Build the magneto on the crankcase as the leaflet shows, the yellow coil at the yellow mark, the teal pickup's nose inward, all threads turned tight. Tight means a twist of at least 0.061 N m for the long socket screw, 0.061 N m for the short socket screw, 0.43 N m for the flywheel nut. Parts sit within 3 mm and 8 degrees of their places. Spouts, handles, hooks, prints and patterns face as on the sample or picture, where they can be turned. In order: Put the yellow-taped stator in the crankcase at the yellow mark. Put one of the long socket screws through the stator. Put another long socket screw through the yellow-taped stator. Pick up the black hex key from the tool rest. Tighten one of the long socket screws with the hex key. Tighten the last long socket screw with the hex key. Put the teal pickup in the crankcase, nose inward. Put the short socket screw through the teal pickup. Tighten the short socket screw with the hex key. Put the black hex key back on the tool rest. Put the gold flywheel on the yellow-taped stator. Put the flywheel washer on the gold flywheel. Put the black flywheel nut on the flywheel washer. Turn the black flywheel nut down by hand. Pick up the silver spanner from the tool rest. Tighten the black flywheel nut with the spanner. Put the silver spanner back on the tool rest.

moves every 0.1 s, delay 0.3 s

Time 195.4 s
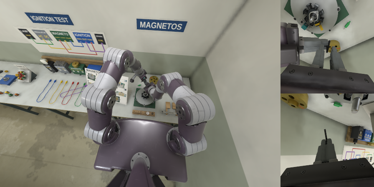C560 R512679384467541585419534452004e536590315 L508671382528594519448499585020e477566325

hold
hold
L500499500
hold
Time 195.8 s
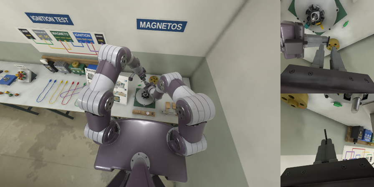C560 R512679384467541585419534452004e536590315 L505663380528594519448498585020e474560322

R503499495498501500500
R507500489493503500500
R515503480485507501500
R525506471477512501500
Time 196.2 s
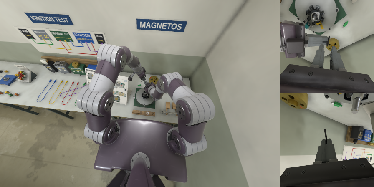C560 R512679384467541585419534452004e536589315 L505663380528594519448499585020e474560322

R535508465472517502500
R541510464470521503500
R544513465469524503500
R545515466470526503500
